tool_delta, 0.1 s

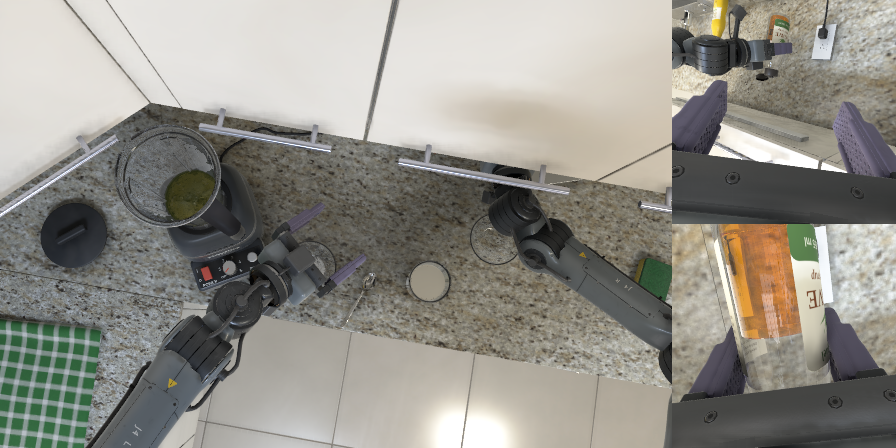R 332 1129 370, 4 34 94, -100 1 4, 63. L 15 986 122, 70 44 56, -63 0 78, 94. Base. Camera 1386, 1 99 14, 100 -1 0

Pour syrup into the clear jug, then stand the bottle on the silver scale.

R527457518501500501495 L500500500 B500500500
